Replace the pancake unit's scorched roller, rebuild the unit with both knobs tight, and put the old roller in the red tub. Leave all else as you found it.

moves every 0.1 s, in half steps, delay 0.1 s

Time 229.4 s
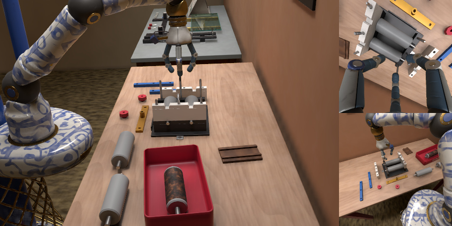C526 R501611561500599489506511599053t500466647i530518647m470517647e439546514

R508508604503500499500
R509526592
R508554572
R506578552
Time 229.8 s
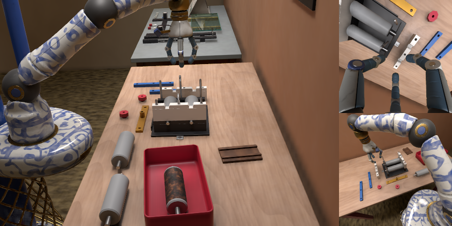C526 R503614585499600490506510599053t500466647i530518647m470517647e447557534

R504582531e521536509
R502576516
R501558506
R500538500
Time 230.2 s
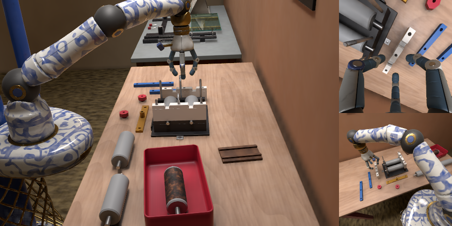C526 R504631591500600490506510599053t500466647i530518647m470517647e450563536

R500520500
R500510500
R500504500
hold
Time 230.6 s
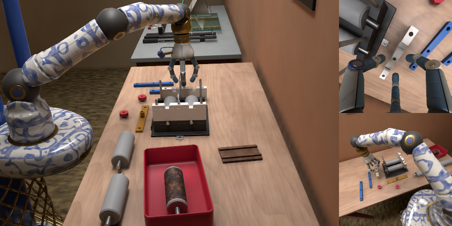C526 R504635591500600491506509599053t500466647i530518647m470517647e451564536

hold
hold
R498510499502500501500
R498522499
R499540497
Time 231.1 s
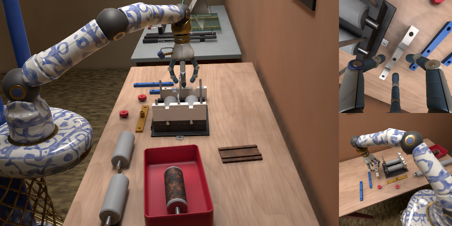C526 R504637591499600491506509599053t500466647i530518647m470517647e451565535

R500550500
R500544500
R500530500
R498516499
